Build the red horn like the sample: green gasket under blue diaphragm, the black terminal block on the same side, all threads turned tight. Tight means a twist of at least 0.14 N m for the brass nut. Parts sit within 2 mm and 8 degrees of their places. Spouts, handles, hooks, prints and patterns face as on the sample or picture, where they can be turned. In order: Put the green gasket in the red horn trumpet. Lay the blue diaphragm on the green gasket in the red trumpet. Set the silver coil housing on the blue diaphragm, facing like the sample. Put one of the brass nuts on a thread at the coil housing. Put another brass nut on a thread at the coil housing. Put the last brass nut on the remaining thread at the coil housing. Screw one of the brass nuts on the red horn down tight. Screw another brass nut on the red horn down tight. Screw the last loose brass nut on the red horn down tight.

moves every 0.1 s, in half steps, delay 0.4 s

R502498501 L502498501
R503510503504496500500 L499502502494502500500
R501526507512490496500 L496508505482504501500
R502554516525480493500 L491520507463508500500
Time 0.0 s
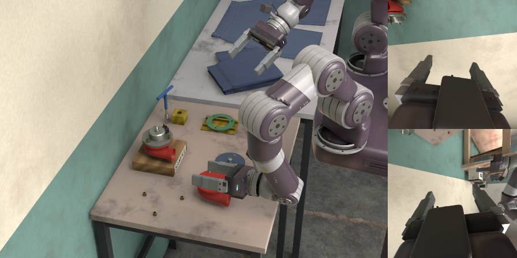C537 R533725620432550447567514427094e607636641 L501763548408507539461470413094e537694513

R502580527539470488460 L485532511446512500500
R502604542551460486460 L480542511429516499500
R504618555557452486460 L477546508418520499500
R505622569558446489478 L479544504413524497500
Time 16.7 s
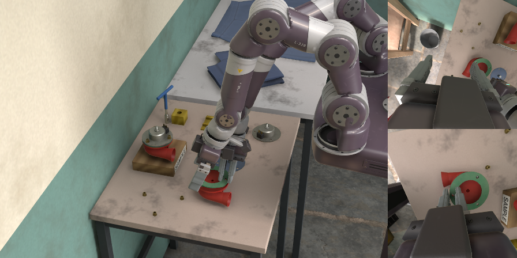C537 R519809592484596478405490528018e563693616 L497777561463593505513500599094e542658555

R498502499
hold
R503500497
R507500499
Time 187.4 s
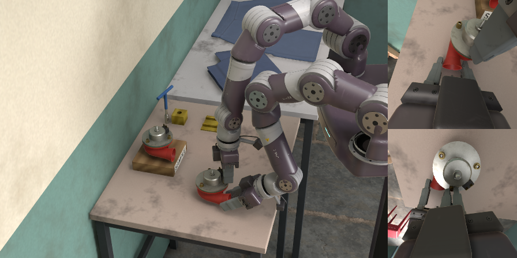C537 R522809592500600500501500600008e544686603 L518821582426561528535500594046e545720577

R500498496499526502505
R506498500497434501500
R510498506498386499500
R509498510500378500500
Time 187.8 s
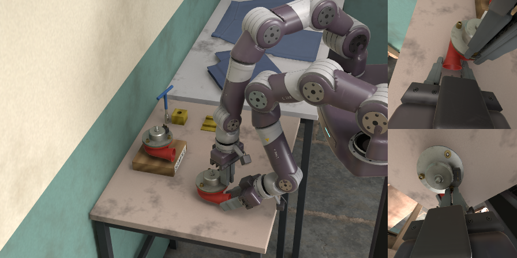C537 R521809591500600500579499562008e544687602 L518821582426561528535500594046e545720577

R504500510500376500500
R503500510500376500500
R503498510500376500500
R501498509502392501487
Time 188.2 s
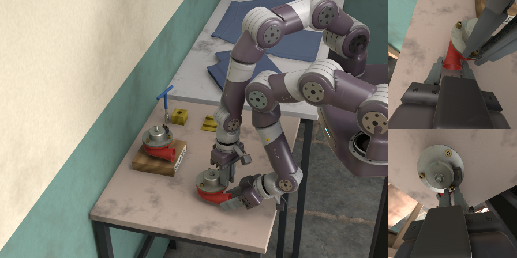C537 R521809591500600499563500578013e544686602 L518821582426561527535500594046e545720577

R501498503502476501500
R502498494500566500500
R502498490500614500500
R501498487500622500500
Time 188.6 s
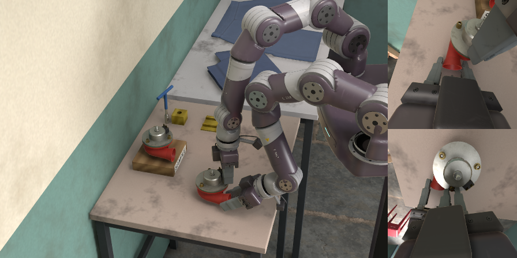C537 R521809593501600499479501598013e544686603 L518821582426561527535500594046e545720577

R498498488499624502500
R496498490497624501500
R493498491497624501500
R494498493499608502510
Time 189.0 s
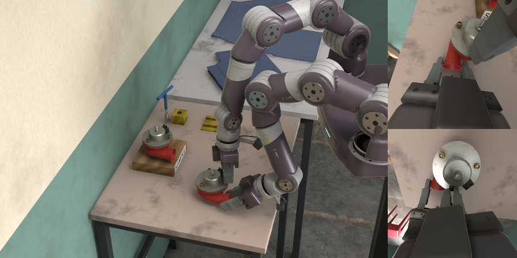C537 R522809592501600500502500600009e544686603 L518821582426561527535500594046e545720577

R500498496499524502504
R506498500499436502500
R510498506500386500500
R509498510500376500500
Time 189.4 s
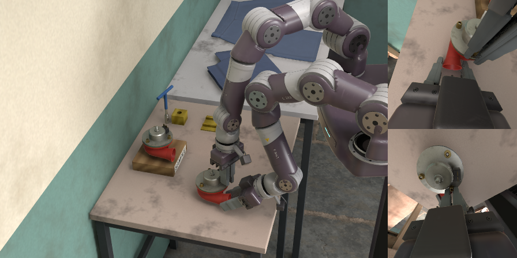C537 R521809591501600500579500561009e544687602 L518821582426561527535500594046e545720577

R506500511500376500500
R504500510500376500500
R503498510500376500500
R500498511500384500500
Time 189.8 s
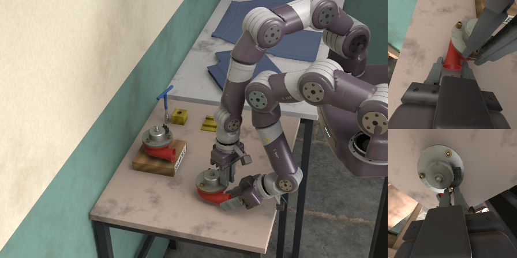C537 R521809591500600500563500578013e544687602 L518821582426561527535500594046e545720577

R500498506500424500500
hold
hold
R503498499502500501500
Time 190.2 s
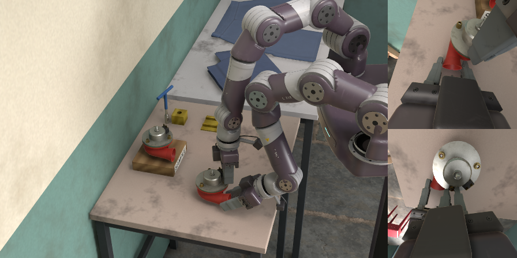C537 R522809593500600500480501598013e544686603 L518821582426561527535500594046e545720577

hold
hold
R502502494500550500487
R504502491500598500500
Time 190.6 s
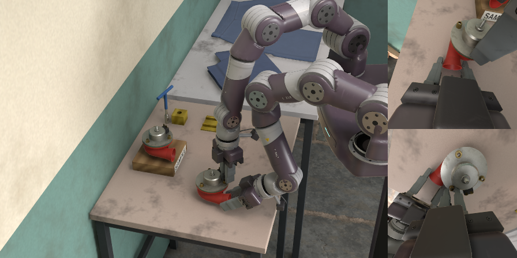C537 R521809594501600499449501586013e544686604 L518821582426561527535500594046e545720577

R504502489500622500500
R502502490497624501500
R500502489497624501500
R497502490498622499500
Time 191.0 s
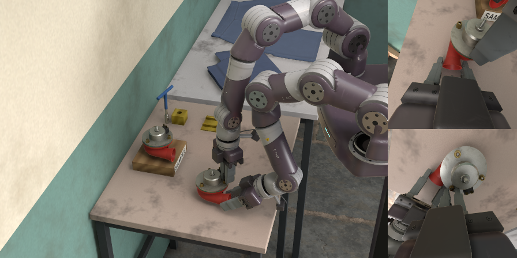C537 R521809593500600500459500591009e544686603 L518821582426561527535500594046e545720577

R495502491498624499500
R494502493499608502510
R499502497499526502505
R506500500498436499500
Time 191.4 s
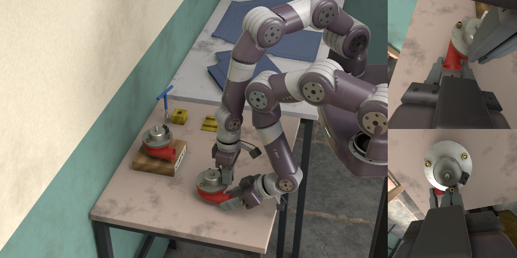C537 R521809591500600500545500589008e544687602 L518821582426561527535500594046e545720577

R510498506500388500500
R510498508500378500500
R507498509500376500500
R503498510500376500500
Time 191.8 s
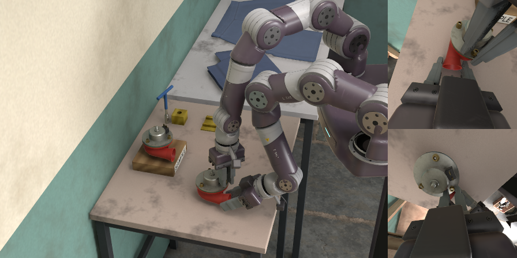C537 R520810590500600500588500547013e544687601 L518821582426561527535500594046e545720577

R500498511500376500500
R500498511500392500487
R501498503500474500500
R504498495500564500500
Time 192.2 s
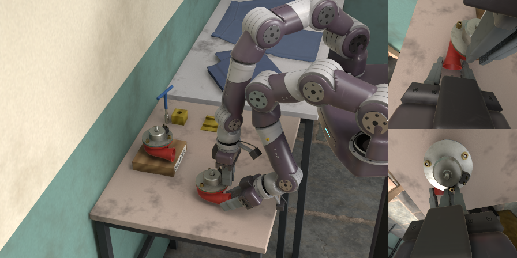C537 R522810592500600500524500597013e544687602 L518821582426561527535500594046e545720577

R504498491500614500500
R503498488500624500500
R498498488500624500500
R497498490500624500500
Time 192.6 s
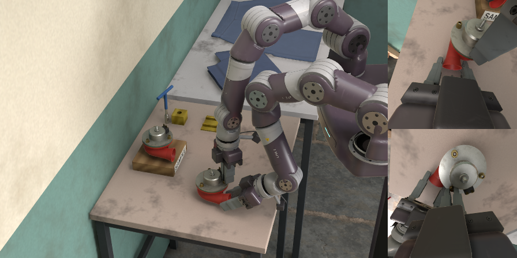C537 R521810593500600499463501593009e544687604 L518821582426561527535500594046e545720577

R495498491498622499500
R494498493498608499510
R501498498500526500505
R507498503499434502500
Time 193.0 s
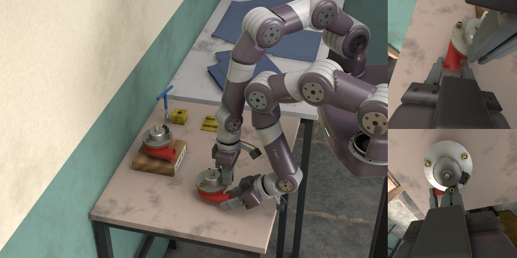C537 R521810591500600500545500589009e544687602 L518821582426561528535500594046e545720577

R510500506499386502500
R508500507500378500500
R505498509500376500500
R503498510500374500500
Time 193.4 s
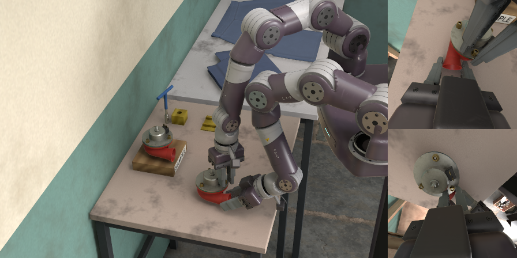C537 R520810590500600500589500547014e544687602 L518821582426561527535500594046e545720577

R502498512502376501500
R501498509502392501486
R502498501500476500500
R502498494500566500500
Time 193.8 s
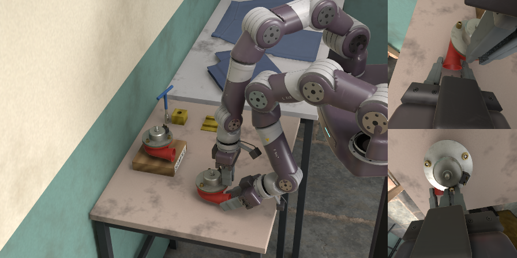C537 R522810592500600499523501597014e544687603 L518821582426561527535500594046e545720577

R502498490500612500500
R501498487500624500500
R498498488498624499500
R497498490497624501500
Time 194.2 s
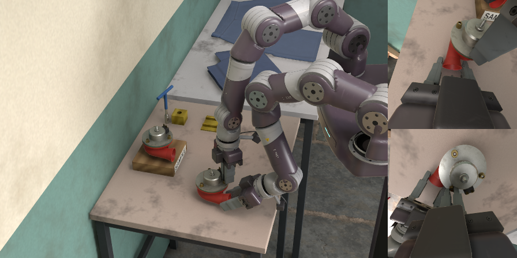C537 R522810593500600500463500593009e544687603 L518821582426561527535500594046e545720577

R495498491497624501500
R494498493500608500510
R499498497500526500504
R506498502499434502500
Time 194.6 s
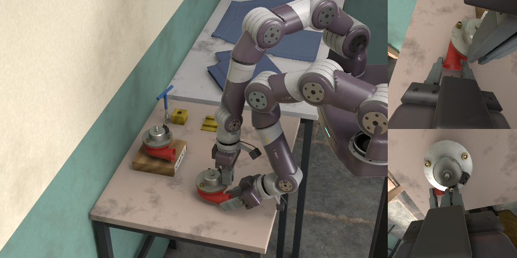C537 R521810591500600500545500589009e544687602 L518821582426561528535500594046e545720577

R509498506499386502500
R508498507500376500500
R507500509500376500500
R504498510500376500500
